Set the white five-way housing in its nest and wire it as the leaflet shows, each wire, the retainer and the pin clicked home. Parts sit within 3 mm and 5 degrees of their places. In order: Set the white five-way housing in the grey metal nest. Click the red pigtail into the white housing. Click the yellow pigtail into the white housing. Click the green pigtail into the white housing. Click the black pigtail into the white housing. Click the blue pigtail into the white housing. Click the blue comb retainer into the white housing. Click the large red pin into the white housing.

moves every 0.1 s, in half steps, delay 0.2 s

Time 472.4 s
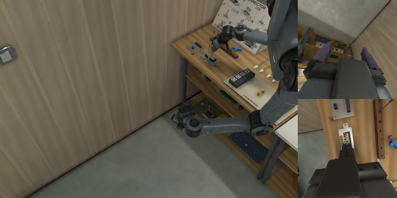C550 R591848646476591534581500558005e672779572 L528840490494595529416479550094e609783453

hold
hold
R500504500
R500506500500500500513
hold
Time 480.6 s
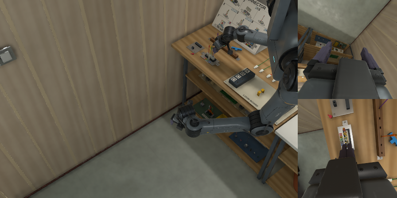C550 R593848643475591534582500558005e674778569 L528840490494595529416479550094e609783453

hold
hold
R503510497
R501506498499500498500
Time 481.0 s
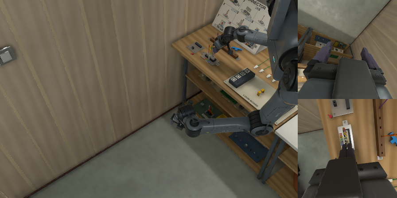C550 R593848643475591534582501558005e674778568 L528840490494595530416479550094e609783453

R501500498
R500496500500500500500
hold
R500496500
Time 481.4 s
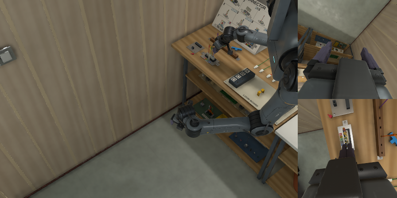C550 R593848643476591534582500558005e674779569 L528840490494595529416479550094e609783454

hold
hold
R500504500
R500506500500500500513
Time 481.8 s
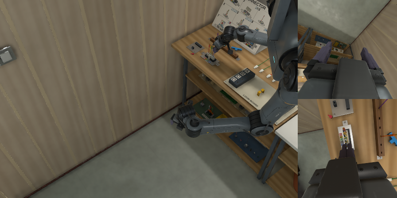C550 R593847643476591534582500558005e674779569 L528840490494595529416479550094e609783454

hold
hold
hold
hold
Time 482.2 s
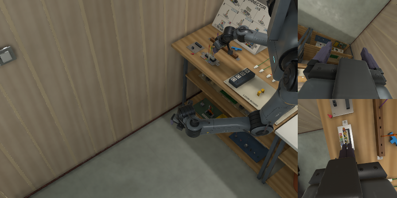C550 R593848643476591534582500558005e674779569 L528840490494595529416479550094e609783454

hold
R502498499
R511484491500502500500
R521468483498506501500
